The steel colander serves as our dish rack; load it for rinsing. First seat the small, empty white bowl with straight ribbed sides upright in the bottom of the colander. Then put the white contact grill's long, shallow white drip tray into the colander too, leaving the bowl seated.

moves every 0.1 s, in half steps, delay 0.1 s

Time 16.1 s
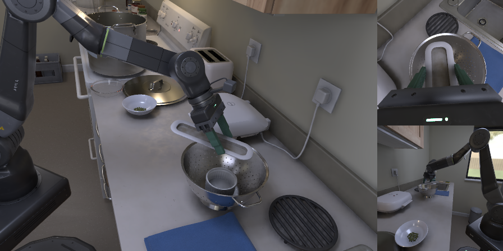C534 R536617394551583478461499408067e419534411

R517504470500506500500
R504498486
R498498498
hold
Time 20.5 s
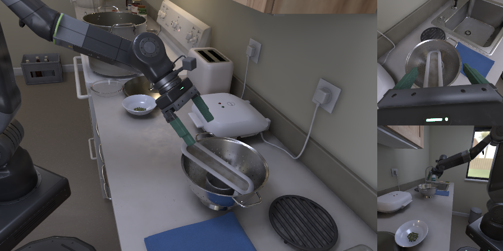C534 R517602389563572470457500410110e395526408

hold
hold
hold
hold
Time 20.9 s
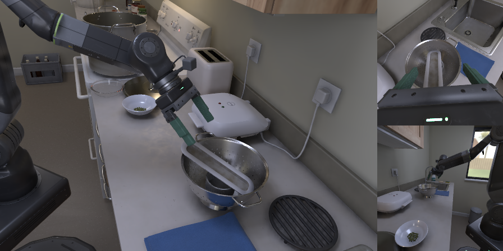C534 R517602389563572470457500410110e395526408

hold
hold
hold
hold
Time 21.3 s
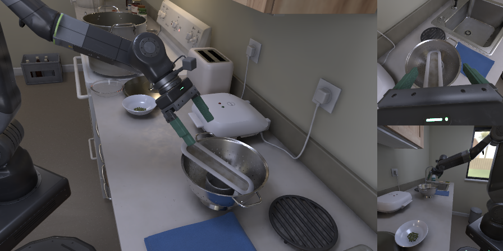C534 R517602389563572470457500410110e395526408

done
